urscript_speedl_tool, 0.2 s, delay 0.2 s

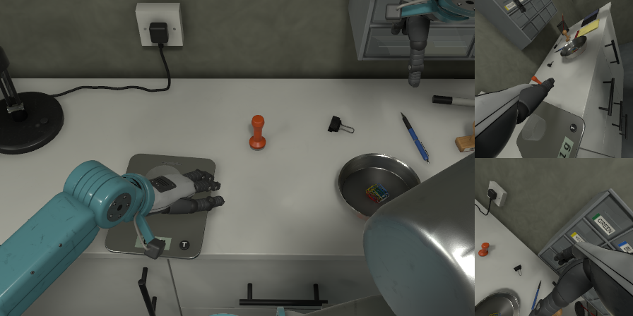R 246 518 623, 0 100 0, 2 0 100, 96, tips 15 -12 123, 21 106 124, 4 106 125. L -106 736 460, 0 100 0, -59 0 -81, 24, tips 58 -101 77, 24 -136 105, 4 -144 110. Camera 820, -1 78 63, 100 1 0

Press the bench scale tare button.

speedl(in_tool([0.000, 0.000, 0.000, 0.00, 0.00, 0.00]), a=5) # right
rq_move(0) # right
set_thumb([0.000, 0.000, 0.000]) # right
set_index([0.000, 0.000, 0.000]) # right
set_middle([0.000, 0.000, 0.000]) # right
speedl(in_tool([0.000, 0.000, 0.000, 0.00, 0.00, 0.00]), a=5) # left
rq_move(255) # left
set_thumb([-0.106, 0.112, -0.040]) # left
set_index([0.003, 0.029, -0.010]) # left
set_middle([0.004, 0.019, -0.077]) # left
